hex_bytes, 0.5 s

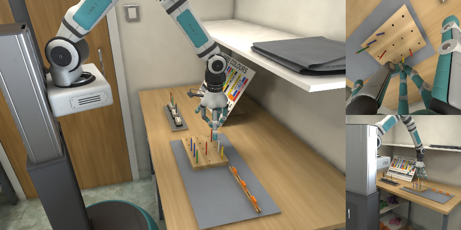R 142 498 827, 0 100 0, 98 0 21, 0, tips 0 -6 146, 108 -35 133, 5 4 146, -7 9 147, -108 -35 133. Base. Camera 630, -2 48 88, 100 4 0

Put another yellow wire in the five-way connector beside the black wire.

CD95DD7628008106C0FFF8007F081779A81F84980780D8107FD7FB809871824850800800800
